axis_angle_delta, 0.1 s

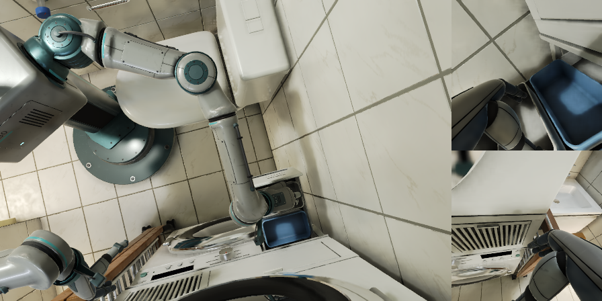R 509 -50 579, 16 40 -90, 44 -85 -30, 93, tips 15 -10 122, 21 103 119, 4 105 123, -13 105 119, -28 101 98. L 693 326 331, 8 -6 -99, -46 -89 2, 93, tips 17 7 123, 23 -103 119, 6 -105 123, -9 -31 79, -18 -32 70. Camera 515 274 1306, -5 4 -100, 67 74 0

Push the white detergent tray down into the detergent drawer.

right position: 0.0 0.0 0.0
left position: 0.0 0.0 -0.5; thumb: 0.1 1.6 -0.6; index: 0.0 0.0 0.0; middle: -0.1 -1.4 -0.5; ring: 0.0 0.0 0.0; little: 0.1 0.0 0.0
